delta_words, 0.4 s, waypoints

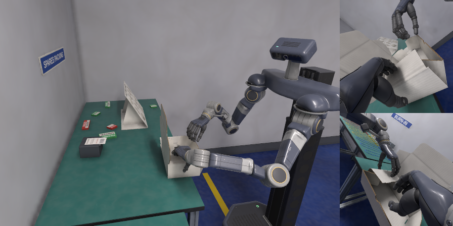R 152 604 1104, -29 90 -32, -59 -43 -68, 30, tips 15 24 124, 21 69 125, 4 69 125, -12 70 121, -27 71 109. L 69 646 947, -24 90 37, 22 42 -88, 76, tips 15 -1 124, 21 -93 125, 4 -92 125, -12 -93 121, -28 -94 107. Base. Camera 1552, 0 38 93, 100 -1 0

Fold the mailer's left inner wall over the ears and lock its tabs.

R right 47 down 24 near 26 tipnear 2 cw 12 tipleft 2t500500500i499500499m500500500r500499500l500500500 L down 5 tipnear 1 close 1t500500500i502502501m500500500r500500500l500500500 B500500500
